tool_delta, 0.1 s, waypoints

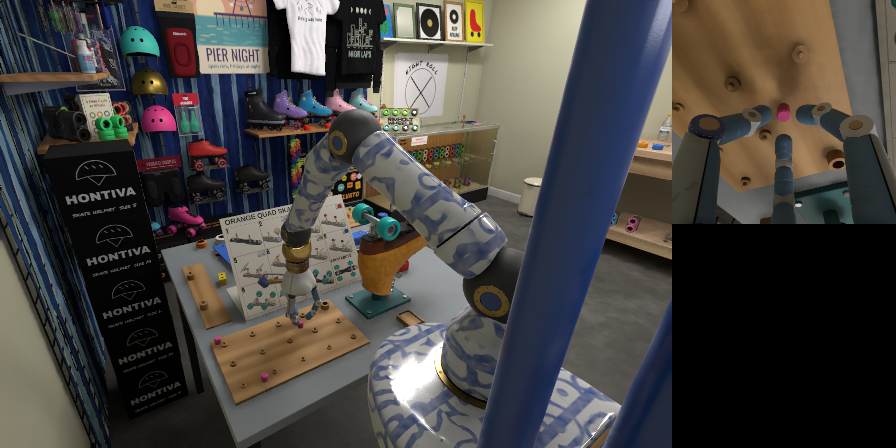R -96 618 784, 0 100 -1, 36 1 93, 27, tips 0 -22 146, 19 11 146, -19 11 147. Base. Camera 1424, 0 40 92, 100 0 0

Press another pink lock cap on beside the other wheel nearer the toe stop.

R499500518500500500499i500499500m500499500 B500500500
